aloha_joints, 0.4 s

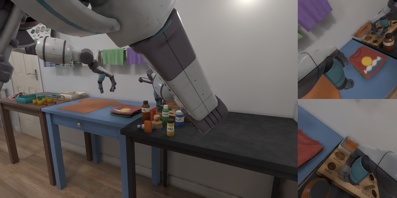R joints 68 12 -55 89 16 -80 45, 787 100 851, 2 -1 -100, 99 15 2, 25, tips 21 35 153, 30 81 154, 6 79 154. L joints 88 84 -78 117 62 -48 34, 633 433 956, 0 0 -100, -99 15 0, 60, tips 22 -18 153, 30 -98 154, 6 -98 154. Torso joints 482. Base. Camera -110 -418 1120, 81 55 -21, 56 -83 -1
[1.544, 1.461, -1.367, 2.042, 1.086, -0.833, 0.596, 0.50, 0.022, -0.018, 0.153, 0.030, -0.098, 0.154, 0.006, -0.098, 0.154, 1.185, 0.204, -0.953, 1.560, 0.274, -1.404, 0.791, 0.21, 0.021, 0.035, 0.153, 0.030, 0.081, 0.154, 0.006, 0.079, 0.154, 0.482, 0.000, 0.000, 0.000]

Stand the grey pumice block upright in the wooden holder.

[1.544, 1.461, -1.367, 2.042, 1.086, -0.833, 0.596, 0.51, 0.022, -0.018, 0.153, 0.029, -0.099, 0.154, 0.006, -0.098, 0.154, 1.185, 0.205, -0.953, 1.561, 0.274, -1.404, 0.791, 0.18, 0.021, 0.034, 0.153, 0.030, 0.082, 0.154, 0.007, 0.079, 0.154, 0.482, 0.000, 0.000, 0.000]
